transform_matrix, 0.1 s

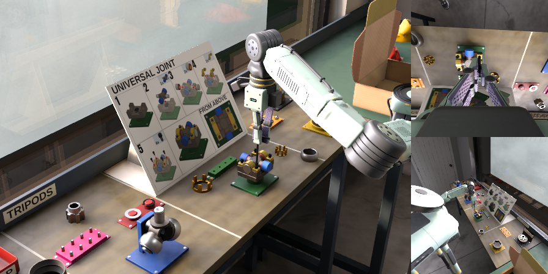R 613 100 170, 0 0 -100, 39 92 0, 4. Base. Camera 498 1368 876, 17 -86 -49, -98 -20 0
matrix: -0.919 0.394 0.001 0.613 0.394 0.919 0.000 0.100 0.000 0.001 -1.000 0.170; gripper: 0.004
base: 0.000 0.000 0.000

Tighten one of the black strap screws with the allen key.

matrix: -0.997 0.073 0.000 0.614 0.073 0.997 0.001 0.099 0.000 0.001 -1.000 0.172; gripper: 0.000
